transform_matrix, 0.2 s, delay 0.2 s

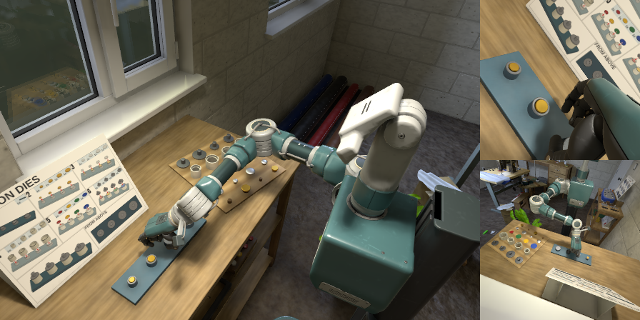R 534 100 51, 0 1 -100, 94 35 1, 21, tips 17 22 107, 17 72 108, 6 43 74, -9 40 65, -21 39 58. Base. Camera 118 525 889, 30 -70 -65, -90 -44 6
matrix: -0.345 0.938 0.004 0.534 0.938 0.345 0.006 0.100 0.004 0.005 -1.000 0.051; gripper: 0.021; thumb: 0.017 0.022 0.107; index: 0.017 0.072 0.108; middle: 0.006 0.043 0.074; ring: -0.009 0.040 0.065; little: -0.021 0.039 0.058
base: 0.000 0.000 0.000

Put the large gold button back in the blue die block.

matrix: -0.240 0.971 -0.003 0.504 0.971 0.240 0.007 0.001 0.008 -0.001 -1.000 0.058; ring: -0.010 0.040 0.066; little: -0.021 0.039 0.059
